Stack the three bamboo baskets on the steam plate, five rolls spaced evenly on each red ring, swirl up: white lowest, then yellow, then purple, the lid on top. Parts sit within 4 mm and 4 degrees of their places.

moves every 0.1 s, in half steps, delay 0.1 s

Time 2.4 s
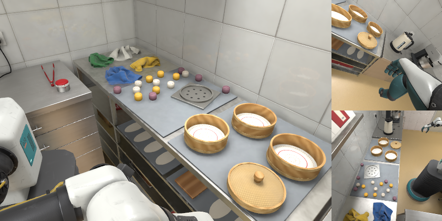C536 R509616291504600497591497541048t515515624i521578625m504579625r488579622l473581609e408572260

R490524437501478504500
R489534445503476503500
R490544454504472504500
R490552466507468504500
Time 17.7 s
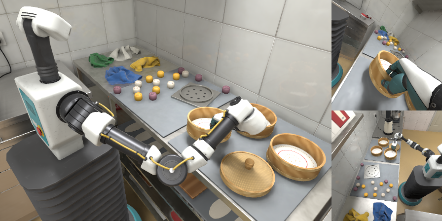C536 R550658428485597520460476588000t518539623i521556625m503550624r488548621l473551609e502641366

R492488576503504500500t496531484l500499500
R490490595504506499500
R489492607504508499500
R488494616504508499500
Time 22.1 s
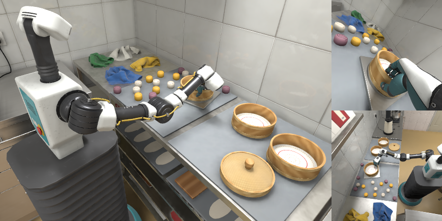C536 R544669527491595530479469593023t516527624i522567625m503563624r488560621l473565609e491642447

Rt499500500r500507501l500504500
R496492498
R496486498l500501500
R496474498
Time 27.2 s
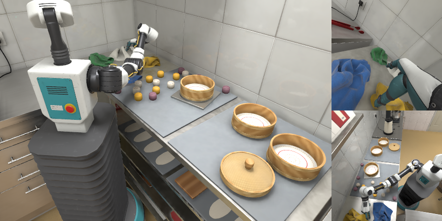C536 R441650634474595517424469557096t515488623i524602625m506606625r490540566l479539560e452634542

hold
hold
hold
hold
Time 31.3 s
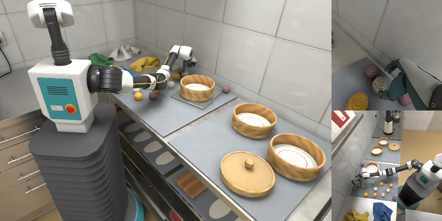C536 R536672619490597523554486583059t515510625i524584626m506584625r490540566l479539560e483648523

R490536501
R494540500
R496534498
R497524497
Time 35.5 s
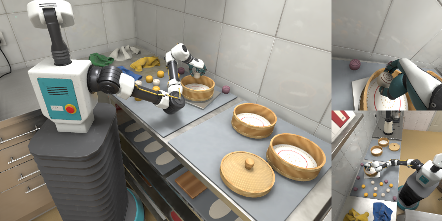C536 R547657566510597522598486516038t515520624i524573625m506572625r490542558l478540553e506656483

hold
hold
R500508500
R500524500
R500546500
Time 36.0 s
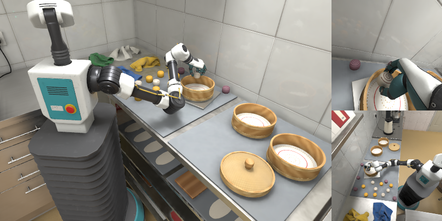C536 R548658566510597522598486516038t515520624i524572625m506572625r490542558l478540553e506657482

R499558499
R497558500
R497548500
R497532500t502506499i500497500
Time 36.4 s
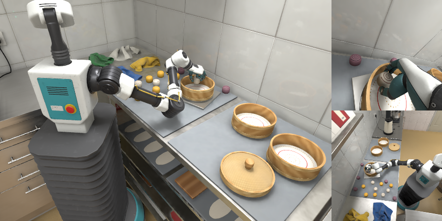C536 R548669566510597522598486516037t515520624i524572625m506572625r490542558l478540553e505661479

R499520499
R496508498
hold
R497496500
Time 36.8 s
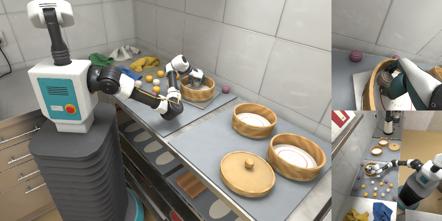C536 R548674566510597522598486516037t516520624i524573625m506572625r490542558l478540553e504662478

Rt499505500
hold
Rt500502500i500498500m500498500
R497498497t501500500i500501500m500501500
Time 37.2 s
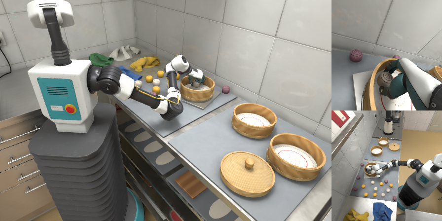C536 R548674566510597522598486516037t515520625i524572625m506572625r490542558l478540553e504662478

R497500497t501498499i500503500m500502500
Rt501496500i500505500m500505500
R497498500t500493500i500507500m500507500r500500502l500500502
Rm500506500r500498503l500500503
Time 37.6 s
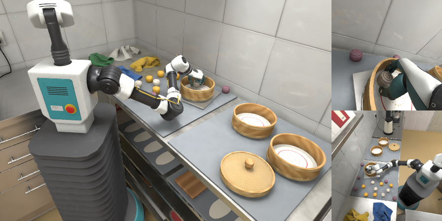C536 R548674566510597522598486516046t516516624i524577625m506577625r490542559l478540554e504662477

R497494500t499497500m500504500r500498504l500500503
R497490500t499499500r500498504
R497480500l500500502
R497466500r500500502
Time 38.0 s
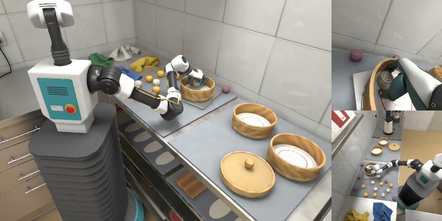C536 R548673566510597522598486516053t516513624i524580625m506581625r490540563l478540557e504662477

R497450500r500500502
R499438501499498499500l500500501
R498434516496494498500r500500502
R495438538494490497500l501499502
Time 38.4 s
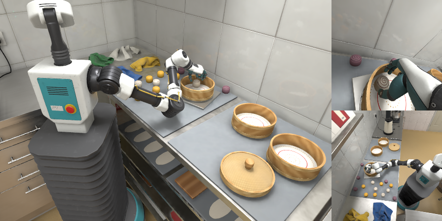C536 R548663567511597522597486517053t515512624i524580625m506581625r490540566l478540558e505659482

R491446566492486494500
R488452592490482493500l501499501
R486458610487480493500
R484466617486480491500
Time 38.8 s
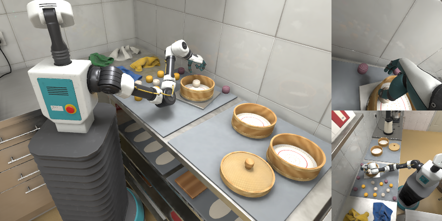C536 R547654580511598518595484527053t515512624i524580625m506581625r490540566l479539560e495660501

R484470617488480490500
R484476614489480491500
R487480606490480493500
R488488594490482493500
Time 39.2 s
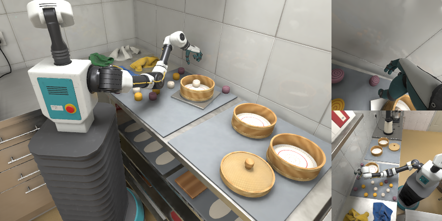C536 R544649605514599509589483543053t515512624i524580625m506581625r490540566l479539560e478643529

R489496576493486493500
R493508551
R496514528
R497514508501500499500
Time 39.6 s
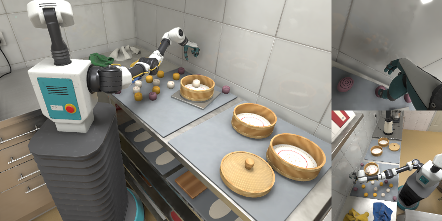C536 R543650617516598506585483549053t515512624i524580625m506581625r490540566l479539560e473631536

hold
hold
R499496496
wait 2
B496499500
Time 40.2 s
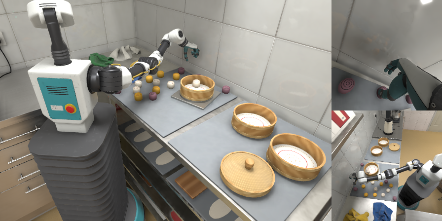C536 R543651618517598507585482549053t515512624i524580625m506581625r490540566l479539560e473630536

B487496500
B475492500
B464488499
B455485499
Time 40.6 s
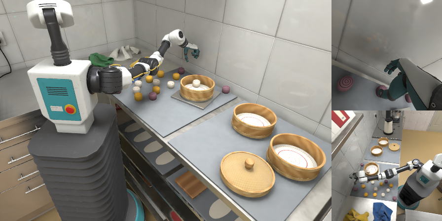C536 R544652614517598506585482549053t515512624i524580625m506581625r490540566l479539560e474631531

B448483499
B446482499
B446482499
B450483499
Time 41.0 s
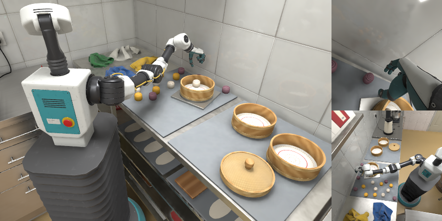C536 R551651588517598507585482549053t515512624i524580625m506581625r490540566l479539560e481630504

B457485500
B464488500
B475492500
B487496499
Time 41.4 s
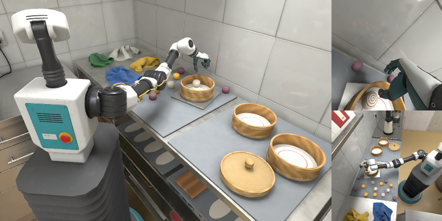C536 R555651572517598507585482549053t515512624i524580625m506581625r490540566l479539560e484630491

hold
hold
hold
hold
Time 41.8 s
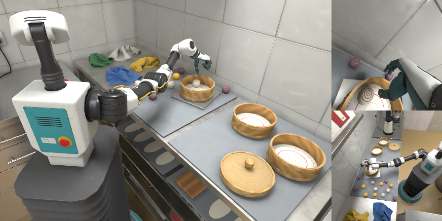C536 R555651569517598507585482549053t515512624i524580625m506581625r490540566l479539560e485630488

hold
hold
hold
hold
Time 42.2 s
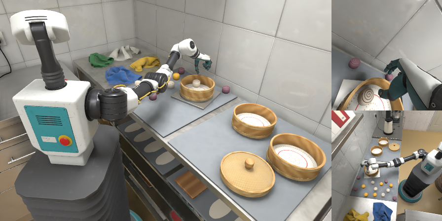C536 R556651568517598507585482549053t515512624i524580625m506581625r490540566l479539560e485630488

hold
hold
R482498498
R463500502499498499500
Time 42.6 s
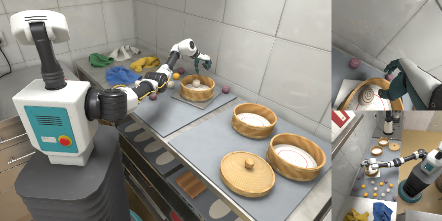C536 R556651569517598507585482549053t515512624i524580625m506581625r490540566l479539560e485631488

R435504510494492497500
R413506516492486494500
R392512520489480494500
R382516521487478493500
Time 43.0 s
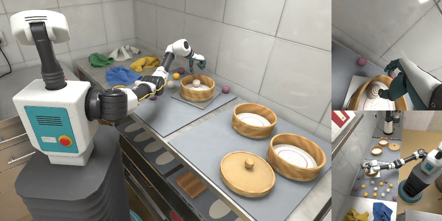C536 R543653572519598504582482555053t515512624i524580625m506581625r490540566l479539560e478638489

R382520521487478493500
R385526521487478493500
R393534518489480494500
R408540516489482494500
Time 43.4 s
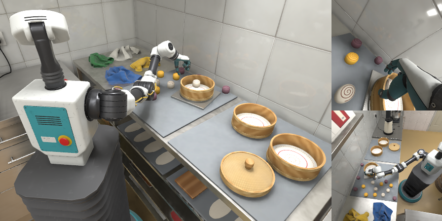C536 R523657576523597500573483566053t515512624i524580625m506581625r490540566l479539560e468644490

R429546512490484495500
R446550510492486497500
R467548503494490497500
R482542501
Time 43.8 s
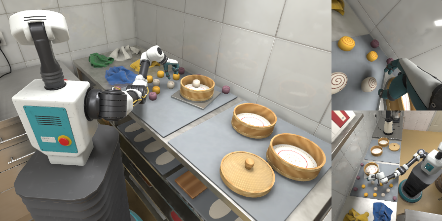C536 R508667579527596496564486576053t515512624i524580625m506581625r490540566l479539560e459650489

R493526498
R497510497
hold
hold
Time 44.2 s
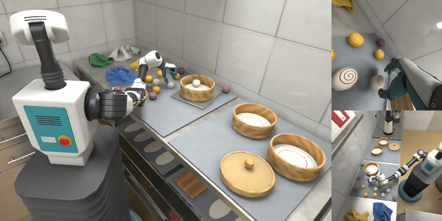C536 R507673579527596495563486577053t515512624i524580625m506581625r490540566l479539560e459652488

R499496499
hold
hold
R500506497t500497500i500503500m500503500
R500520497500498500500
